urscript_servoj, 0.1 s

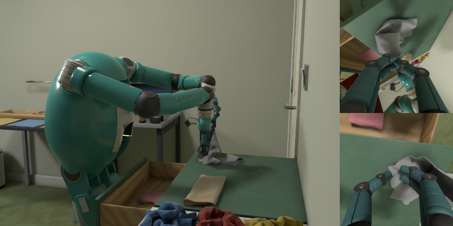R joints 75 27 -62 80 73 -91 -35, 482 -21 873, -2 5 -100, -16 99 5, 19, tips 0 -19 145, 12 16 147, -12 17 147. L joints 57 59 -47 104 -84 57 17, 487 100 960, 18 -66 -73, 83 -30 47, 0, tips 0 2 144, 12 -3 147, -12 0 145. Torso joints 487. Base. Camera 758 -1509 1299, -27 95 -17, 96 27 -1
servoj([1.3096, 0.4698, -1.0739, 1.3921, 1.2787, -1.5961, -0.6152]) # right
rq_move(218) # right
set_thumb([0.000, -0.019, 0.145]) # right
set_index([0.012, 0.016, 0.147]) # right
set_middle([-0.012, 0.017, 0.147]) # right
servoj([1.0014, 1.0365, -0.8219, 1.8099, -1.4708, 0.9887, 0.2996]) # left
rq_move(255) # left
set_thumb([0.000, 0.002, 0.144]) # left
set_index([0.012, -0.003, 0.147]) # left
set_middle([-0.012, 0.000, 0.145]) # left
set_torso([0.487])
set_base([0.000, 0.000, 0.0000])

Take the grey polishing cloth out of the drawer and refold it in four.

servoj([1.3097, 0.4632, -1.0777, 1.3878, 1.2768, -1.5930, -0.6260]) # right
rq_move(175) # right
set_thumb([0.000, -0.028, 0.145]) # right
set_index([0.012, 0.027, 0.147]) # right
set_middle([-0.012, 0.028, 0.147]) # right
rq_move(254) # left
set_thumb([0.000, -0.009, 0.139]) # left
set_index([0.012, 0.009, 0.141]) # left
set_middle([-0.012, 0.008, 0.142]) # left
